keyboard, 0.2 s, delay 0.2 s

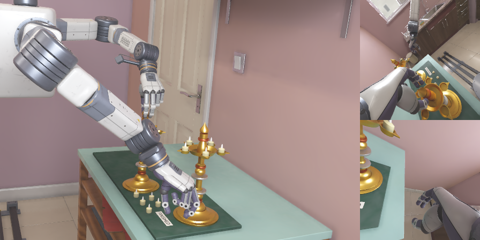R 35 507 1058, 0 100 0, 99 0 -11, 34, tips 15 22 124, 24 71 125, 6 72 126, -10 40 66, -21 39 60. L -90 351 1488, 0 100 -1, -32 1 95, 37, tips 16 -21 125, 24 -73 126, 6 -73 126, -10 -40 64, -21 -39 57. Base. Camera 1440, 2 24 97, 100 -8 0

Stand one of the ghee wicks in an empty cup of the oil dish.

R> x1 L> r1 q13 x1
